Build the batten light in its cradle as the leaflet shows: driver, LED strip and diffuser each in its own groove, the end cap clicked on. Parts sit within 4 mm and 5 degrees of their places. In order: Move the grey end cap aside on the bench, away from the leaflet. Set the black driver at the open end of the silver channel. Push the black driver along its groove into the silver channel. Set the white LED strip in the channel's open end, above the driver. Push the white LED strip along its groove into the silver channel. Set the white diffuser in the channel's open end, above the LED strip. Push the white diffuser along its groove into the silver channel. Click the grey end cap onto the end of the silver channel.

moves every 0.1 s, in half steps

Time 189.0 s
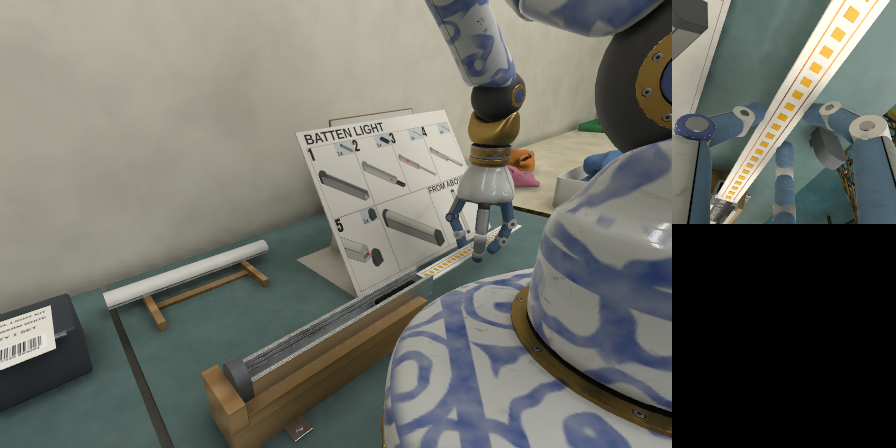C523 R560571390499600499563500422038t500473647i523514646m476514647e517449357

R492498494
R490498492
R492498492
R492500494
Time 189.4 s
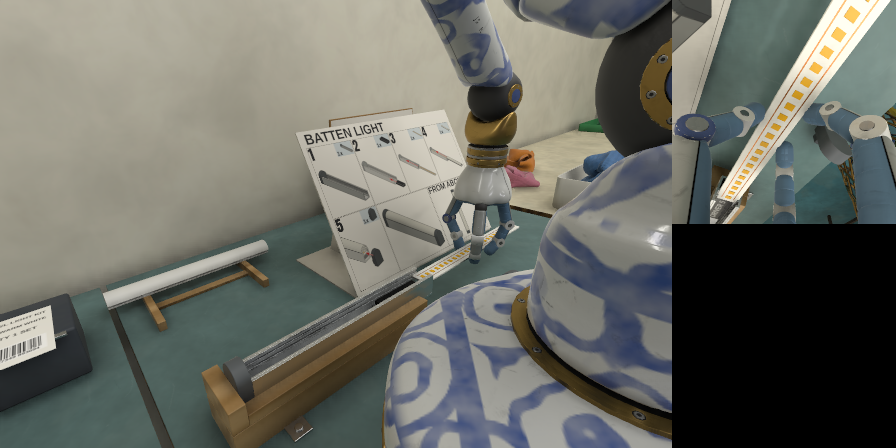C523 R558571389499600499563500422038t500473647i523514646m476514647e515448356

R495500497
hold
hold
R489498490
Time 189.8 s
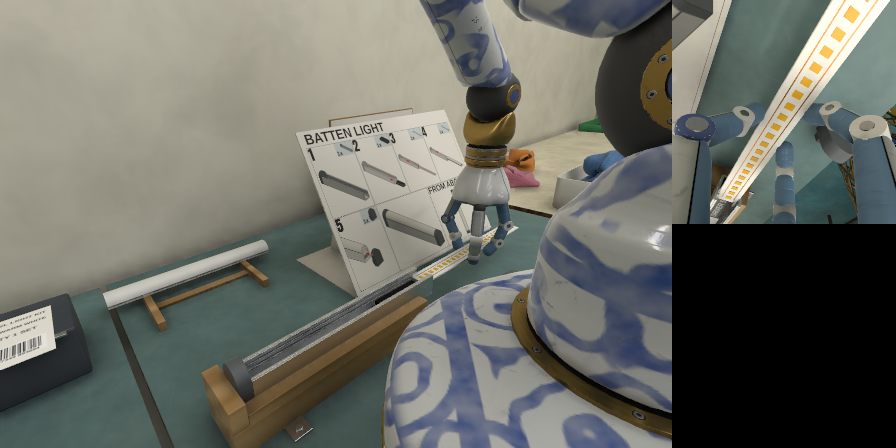C523 R558571389499600499563500422038t500473647i523514646m476514647e515448355

R478498481
R463500470
R454500465
R450500457
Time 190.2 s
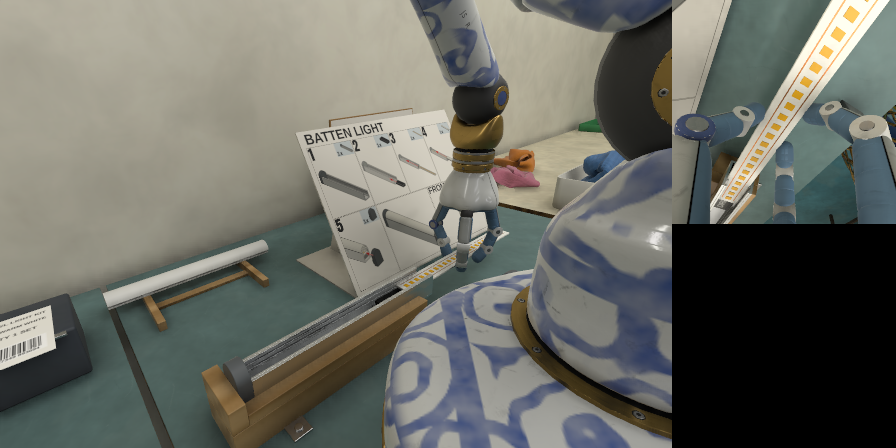C523 R550571382499600499563500422038t500473647i523514646m476514647e512445350

R450500457
R458500466
R469500475t500503499
R484500488t500501500i500499500m500499500
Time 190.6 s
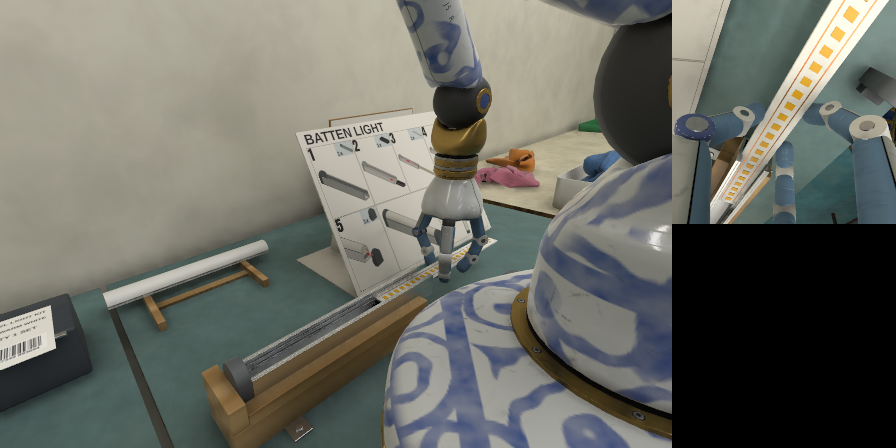C523 R542571376499600499563500422038t500473647i523514646m476514647e509442344

Rt500499500i501500500m499500500
Rt500499500i501501500m499501500
Rt500499500i501501500m498501500
hold
R500498500t500498500i502501500m498501500
R500486500t500492500i507503500m493503500
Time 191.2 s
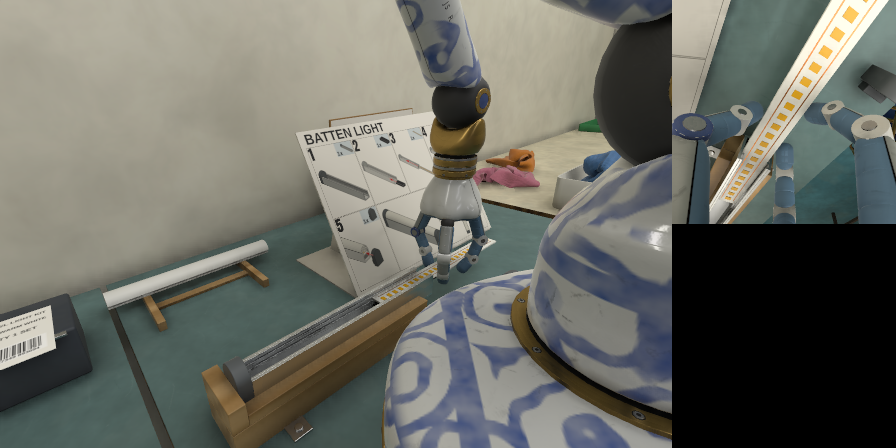C523 R542571376499600499563500422044t500470647i525516647m474516647e508442343

R502472501i508503500m494503500
R508464506499500504500t500495499
R517462516497500511500
R534470535495500522500
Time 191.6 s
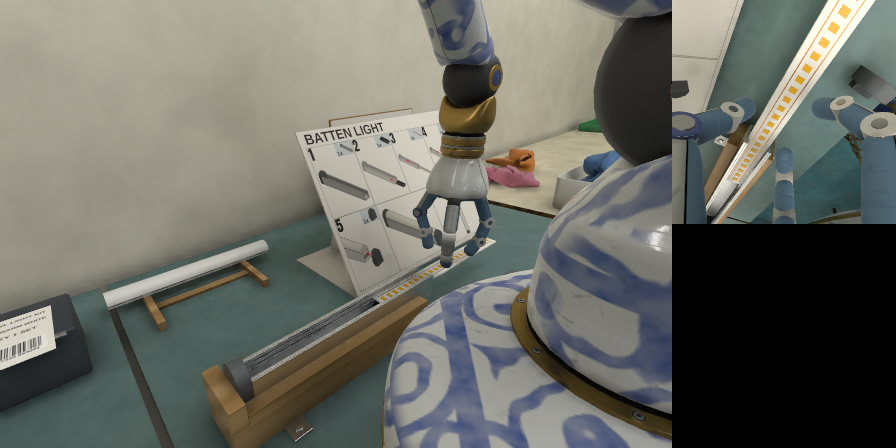C523 R544563378493600498563503422057t500463646i532518647m468519647e511438341

R551482551494500533500
R567486567495500543500
R576486575494500547500
R578486575492500550500
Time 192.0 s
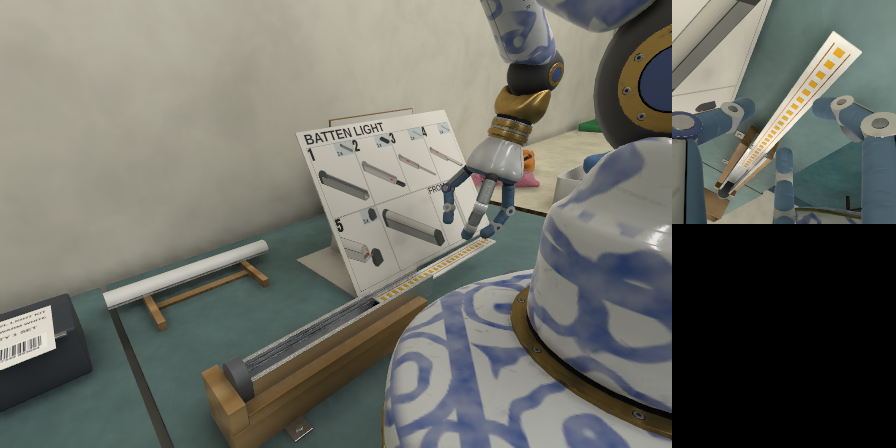C523 R557560392464593493560517422058t500463646i532518647m468519647e529444358

R572488570494500547500
R558494555496502538500
R539504537496502526500
R520524520498500515500
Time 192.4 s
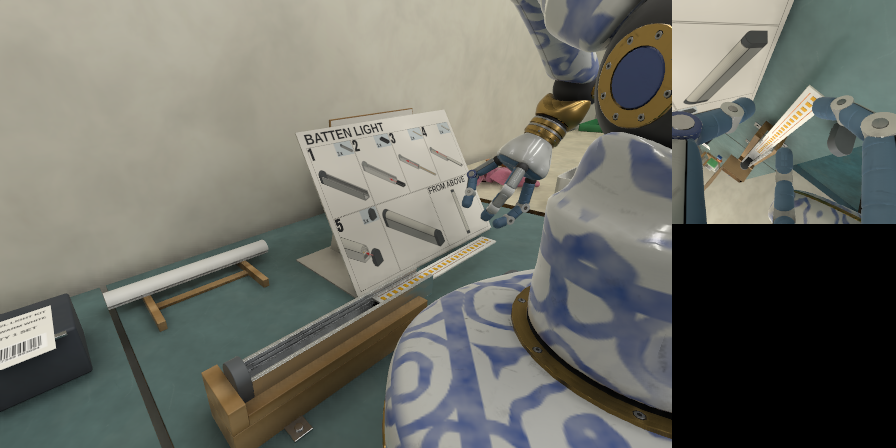C523 R567560402443581489554527420058t500463646i532518647m468519647e549457371

R504540507
R490534492
R477516483
R472504478502502499500
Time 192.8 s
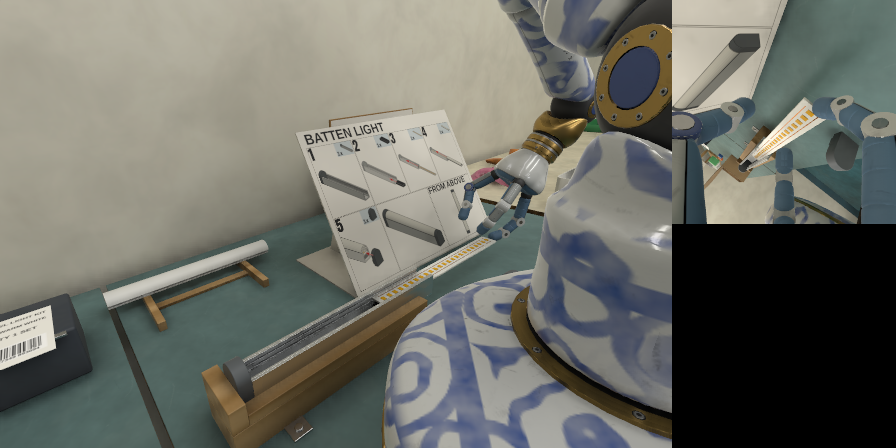C523 R564565400442580489554529421058t500463646i532518647m468519647e551461374

R469500475
R460500465
R448500458
R440500452i498502500e460474482
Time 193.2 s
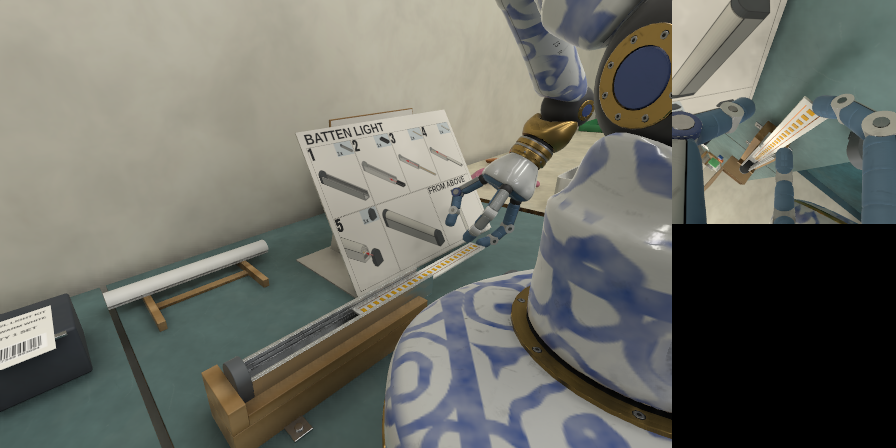C523 R555565393442581491553529420058t500463646i533518646m468519647e546455370

R437500450
R437498448
R437498450i499500500
R437498450i500499500
